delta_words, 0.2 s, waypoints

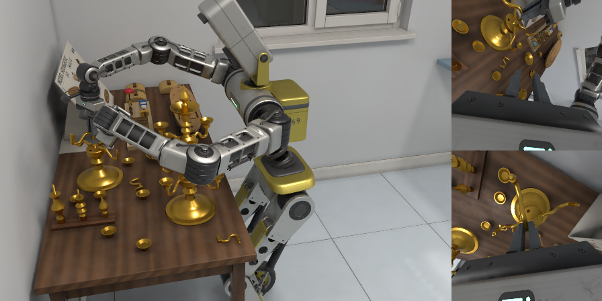R -476 750 1462, -6 100 -7, -75 0 66, 9. L -336 669 1289, -7 61 79, 54 -64 54, 24. Base. Camera 1743, 0 50 87, 100 1 0

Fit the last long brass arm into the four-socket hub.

R left 23 down 19 away 6 tipaway 4 ccw 6 tipright 2 close 9 L right 0
